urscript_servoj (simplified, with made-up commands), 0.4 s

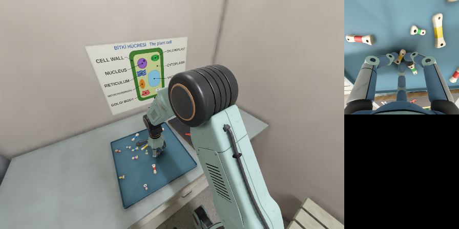R joints -3 22 109 -1 38 43, 442 24 26, 0 0 -100, 77 -64 0, 16, tips 0 -17 146, 12 7 145, -14 9 146. Torso joints 165. Base. Camera 53 165 646, 65 -41 -64, -53 -85 0
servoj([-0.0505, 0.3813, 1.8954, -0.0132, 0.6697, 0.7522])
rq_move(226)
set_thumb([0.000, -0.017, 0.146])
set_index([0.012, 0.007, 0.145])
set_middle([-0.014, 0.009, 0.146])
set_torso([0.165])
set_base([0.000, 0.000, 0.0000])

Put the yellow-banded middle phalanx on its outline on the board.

servoj([-0.0509, 0.3605, 1.8915, -0.0132, 0.6935, 0.7523])
rq_move(232)
set_thumb([0.000, -0.014, 0.145])
set_index([0.014, 0.007, 0.146])
set_middle([-0.013, 0.005, 0.145])
